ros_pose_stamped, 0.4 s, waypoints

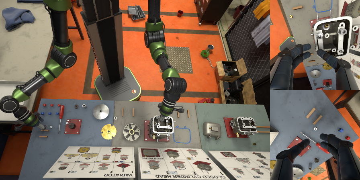R 324 -617 131, 0 0 -100, -94 -33 0, 25, tips 0 -22 145, 12 20 147, -12 20 147. L 629 18 251, 0 1 -100, 70 -71 -1, 15, tips 0 13 143, 12 -18 146, -12 -18 146. Base. Camera 740 -254 1080, -34 23 -91, 48 88 4
right_pose: {position: {x: 0.3236, y: -0.6165, z: 0.1314}, orientation: {x: -0.815, y: 0.579, z: -0.001, w: 0.000}}
right_gripper: {position: 0.0252}
right_thumb: {thumb_x: 0.0000, thumb_y: -0.0218, thumb_z: 0.1455}
right_index: {index_x: 0.0115, index_y: 0.0205, index_z: 0.1466}
right_middle: {middle_x: -0.0115, middle_y: 0.0204, middle_z: 0.1467}
left_pose: {position: {x: 0.6295, y: 0.0185, z: 0.2513}, orientation: {x: -0.925, y: -0.379, z: -0.002, w: 0.004}}
left_gripper: {position: 0.0145}
left_thumb: {thumb_x: 0.0000, thumb_y: 0.0134, thumb_z: 0.1434}
left_index: {index_x: 0.0115, index_y: -0.0185, index_z: 0.1463}
left_middle: {middle_x: -0.0115, middle_y: -0.0180, middle_z: 0.1463}
base: {forward: 0.0000, left: 0.0000, turn_left: 0.000}

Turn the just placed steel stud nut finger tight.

right_pose: {position: {x: 0.3239, y: -0.6175, z: 0.1308}, orientation: {x: -0.815, y: 0.579, z: 0.000, w: 0.001}}
right_gripper: {position: 0.0262}
right_thumb: {thumb_x: 0.0000, thumb_y: -0.0220, thumb_z: 0.1461}
right_index: {index_x: 0.0115, index_y: 0.0208, index_z: 0.1467}
right_middle: {middle_x: -0.0115, middle_y: 0.0208, middle_z: 0.1468}
left_pose: {position: {x: 0.6283, y: 0.0078, z: 0.2521}, orientation: {x: -0.926, y: -0.377, z: -0.001, w: 0.003}}
left_gripper: {position: 0.0289}
left_thumb: {thumb_x: 0.0000, thumb_y: 0.0283, thumb_z: 0.1473}
left_middle: {middle_x: -0.0115, middle_y: -0.0181, middle_z: 0.1469}
base: {forward: 0.0001, left: 0.0001, turn_left: 0.000}
